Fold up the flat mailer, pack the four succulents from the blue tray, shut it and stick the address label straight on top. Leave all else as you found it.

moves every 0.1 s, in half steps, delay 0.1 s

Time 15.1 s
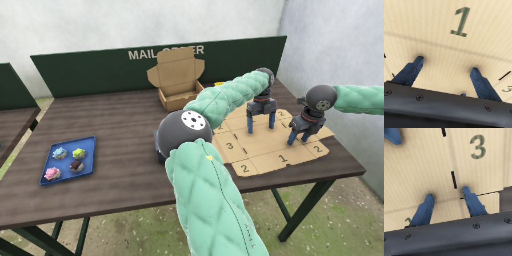C542 R605649386499600504596500527055e723584339 L574650404509594468596500528090e497574319

R549478568508500502500e520498489
R573470561510500502500e543500476
R583472534510500502500e557504466
R557478514
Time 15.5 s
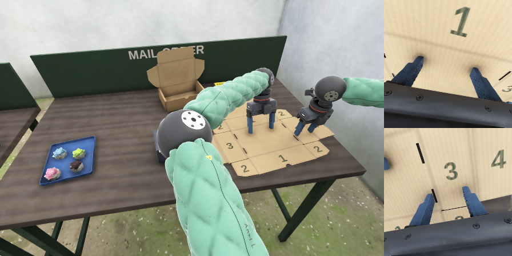C542 R619644398497599510596500527055e733582333 L574650404509594468596500528090e497574319

hold
hold
R496498498
hold
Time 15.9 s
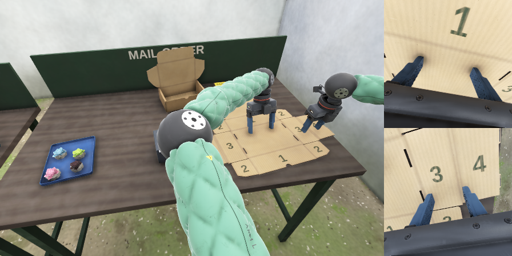C542 R622644398497599511596500527055e734582332 L574650404509594468596500528090e497574319

R500498498
R500498498
hold
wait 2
R491498512 L498486490500500500465e510500504
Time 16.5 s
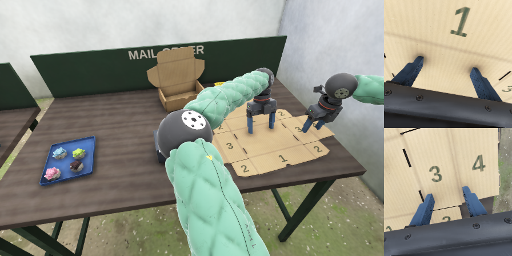C542 R622644398497599511596500527055e735582332 L574650404509594468596500528090e497574319

R483498527498500500500 L491452484502500500500e498480496
R472498539496500498500 L464426458514500503500e451448468
R466496543496500498500 L435422429528500507500e407428438
R456496540496500498500 L416430408536500510500e385422417
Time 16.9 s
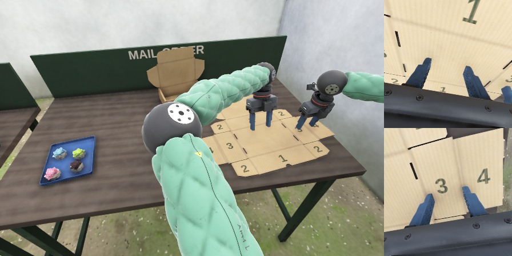C542 R617644407498600508596500527055e727582337 L567638397507597477596500528055e484562310

R449500532496500498500 L414442404538500512500e390432409
R443506516496500498500 L414450406538500512500e398442404
R440510501496500498500 L418454404538500512500e402452398
R438510491496500500500 L431464391538500512500e408458394
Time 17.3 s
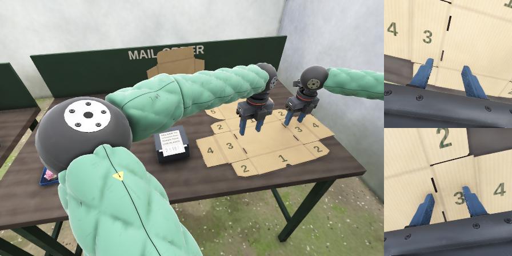C542 R605646411499600505596500527055e715582343 L549628377498600506596500527055e460546287

R439508483496500500500 L449478378538500512500e422466399
R439508479496500498500 L465492370536500512500e432478407
R439506481496500498500 L473508375534500509500e443490420
R449506486496500500500 L475552425524500507500e463516466
